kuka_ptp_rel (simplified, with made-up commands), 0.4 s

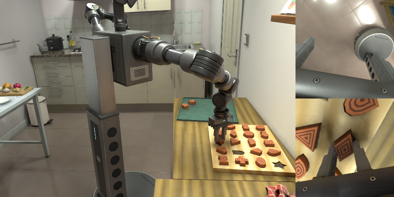R joints 89 98 -122 117 -60 -14 28, 235 -568 826, 0 0 -100, -97 23 0, 30. L joints -12 123 7 118 -68 25 129, 371 517 1097, 0 0 -100, 0 -100 0, 110. Torso joints 759. Base. Camera -652 -1256 1433, 53 78 -34, 81 -58 -5

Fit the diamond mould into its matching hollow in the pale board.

R: PTP_REL {A1 -0.16, A2 -0.25, A3 -0.25, A4 -0.06, A5 0.39, A6 -0.15, A7 0.11}
R: GRIP(41.5)
